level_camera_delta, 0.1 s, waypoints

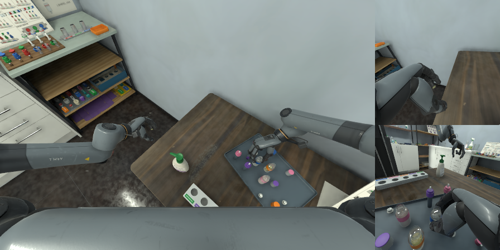R 338 678 244, -9 87 -49, -98 -1 18, 21, tips 17 27 123, 25 66 125, 6 64 124, -14 43 57. L -165 587 340, 44 90 1, 0 1 -100, 44, tips 17 -17 124, 26 -77 125, 6 -78 125, -13 -40 66. Base. Head 0 57. Camera 727, 0 84 55, 100 0 0

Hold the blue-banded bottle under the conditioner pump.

R500475500500500500486t503520494i499489497m500492497r500499500 L499500499500499500499t500500500i500499500m500500500r500500499 B500500499 E496497
